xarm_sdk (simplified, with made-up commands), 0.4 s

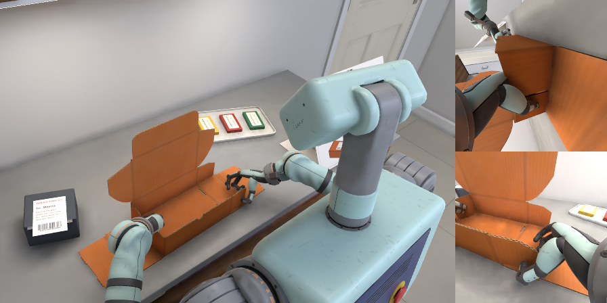R 433 -176 821, -2 67 -74, 100 3 0, 31, tips 13 9 91, 13 70 92, 6 37 63. L 487 98 832, 72 -2 -69, 2 100 0, 0, tips 9 -32 103, 17 -41 105, 2 -42 105. Base. Camera -118 450 1669, 54 -56 -63, -66 -75 10
right.set_servo_cartesian([432.7, -175.6, 821.4, 180.0, -42.2, 91.8])
right.set_gripper_position(331)
right.move_thumb(13.1, 9.4, 91.2)
right.move_index(12.6, 70.1, 91.8)
right.move_middle(5.6, 36.7, 62.9)
left.set_servo_cartesian([487.4, 98.2, 831.8, -179.7, 46.3, 179.2])
left.set_gripper_position(0)
left.move_thumb(9.4, -32.2, 103.4)
left.move_index(17.0, -41.0, 104.7)
left.move_middle(2.3, -41.6, 104.8)
base.move(0.0, 0.0, 0.0)

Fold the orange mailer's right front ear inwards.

right.set_servo_cartesian([477.8, -143.4, 823.4, 180.0, -42.1, 91.6])
right.set_gripper_position(329)
right.move_thumb(12.1, 9.4, 91.2)
right.move_index(12.5, 70.0, 91.8)
right.move_middle(5.6, 36.7, 63.0)
left.set_servo_cartesian([488.9, 98.5, 822.4, -180.0, 45.9, 178.9])
left.set_gripper_position(6)
left.move_thumb(17.5, -64.9, 84.7)
left.move_index(14.8, -19.8, 92.6)
left.move_middle(4.9, -29.6, 97.8)
base.move(-0.1, 0.0, 0.0)
